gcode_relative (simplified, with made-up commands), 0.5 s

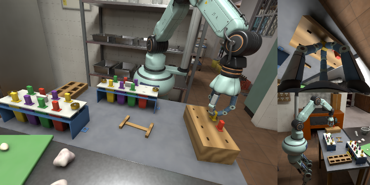R 433 346 102, 1 1 -100, 92 38 1, 9, tips 0 -12 145, 12 6 146, -11 6 146. Base. Camera 947 177 383, -86 -24 -45, -31 95 8

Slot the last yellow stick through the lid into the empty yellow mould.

G91 G1 X-1.9 Y-4.7 Z63.8 A0.0 B0.0 C0.8 S0.0
M100 (middle) -0.9 0.3 0.3
